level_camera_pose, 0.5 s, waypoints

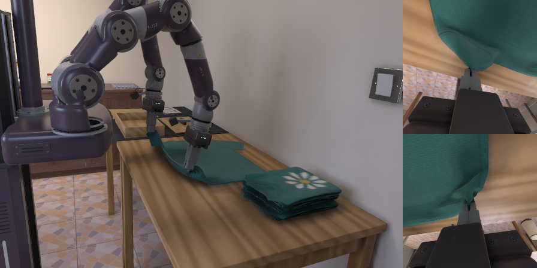R -21 376 926, -21 97 -9, 39 0 -92, 4. L -188 331 1178, -6 99 -12, 56 -7 -83, 3. Base. Camera 437, 1 28 96, 100 -5 0
R495594481479597491539500408004 L453583545494599488556493417003 B500500500

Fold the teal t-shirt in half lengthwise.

R500593484472595488539500408006 L472574550492598480555487417000
